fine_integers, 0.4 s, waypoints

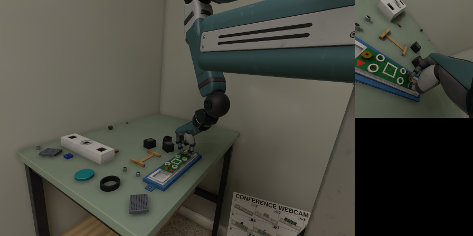R 374 6 838, 4 -13 -99, 98 17 2, 7, tips 9 31 123, 16 61 124, 6 44 71. Base. Camera -108 387 1133, 79 -55 -26, -55 -83 8
37402,616,83782,19460,23122,-1097,694,914,3086,12327,1555,6137,12409,646,4422,7071,0,0,0

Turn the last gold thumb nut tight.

37106,1148,83699,9850,23138,-3220,266,1499,3468,12429,1578,5989,12367,646,4322,7471,-1,0,-8
